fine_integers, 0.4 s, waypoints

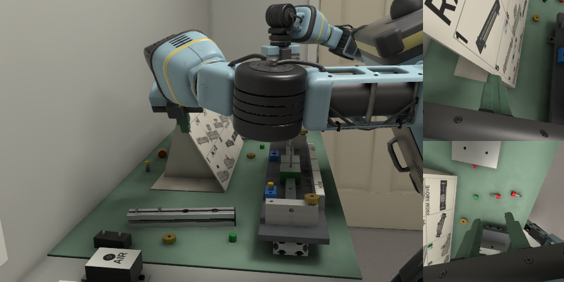R 370 -380 1065, 0 0 -100, -89 -45 0, 36. L 578 30 1030, 1 -57 -82, -100 -1 0, 0. Base. Camera 345 931 1268, 18 -94 -28, -98 -18 -3
37000,-37951,106492,26738,-16493,-24,3612,57845,3000,103048,18866,-18587,5945,0,0,0,0

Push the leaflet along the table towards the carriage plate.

37002,-37957,106488,26742,-16496,-28,3612,57815,-395,103047,18860,-18586,5971,24,-9,6,0
